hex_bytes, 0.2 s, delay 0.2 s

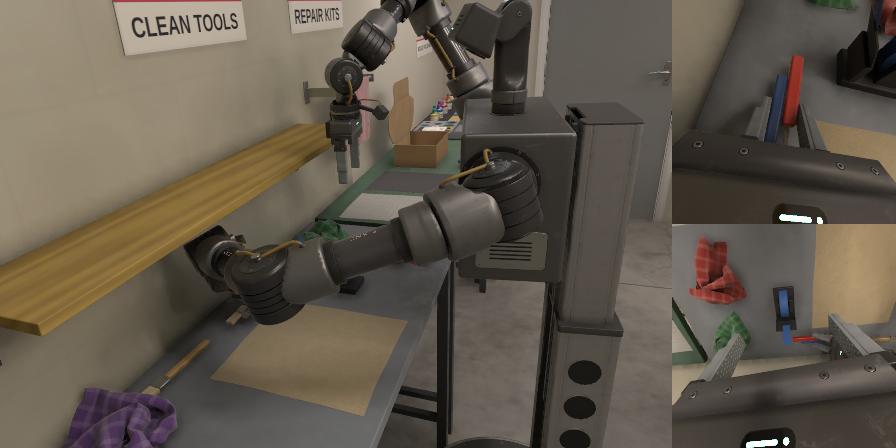R 7 324 1097, 0 100 0, -25 0 -97, 110. L -222 603 1074, 28 65 71, 93 1 -37, 34. Base. Camera 637, -3 38 92, 100 8 0

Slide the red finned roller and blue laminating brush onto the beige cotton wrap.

80080080080080080000076D8BA749800800800BF0800800800
